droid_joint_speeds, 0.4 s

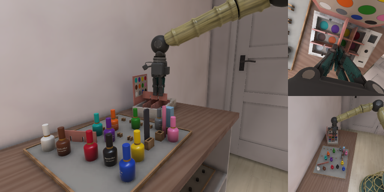R joints 151 55 10 91 -58 -66 8, 716 -616 107, 5 0 -100, 0 -100 0, 3. Torso joints 478. Camera 433 110 256, 44 -87 -21, -90 -44 -3

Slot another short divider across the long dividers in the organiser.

[-0.03, 0.00, -0.02, 0.02, -0.01, 0.05, 0.01, 1.00, 0.000]
